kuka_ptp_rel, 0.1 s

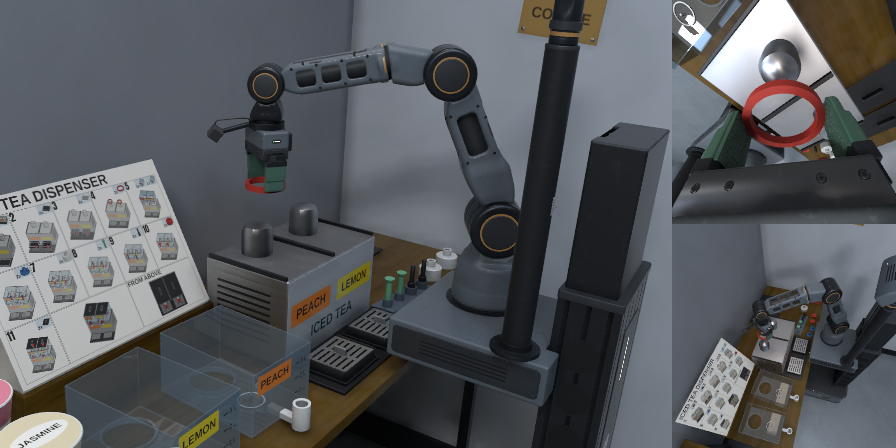R joints -30 17 87 0 77 -30, 460 226 342, 0 -1 -100, 86 -50 0, 79. Torso joints 468. Base. Camera -364 1324 733, 48 -81 -33, -85 -53 6

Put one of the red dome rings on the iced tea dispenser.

PTP_REL {A1 -0.56, A2 1.83, A3 -0.27, A4 -0.01, A5 -1.55, A6 0.56}
GRIP(69.2)
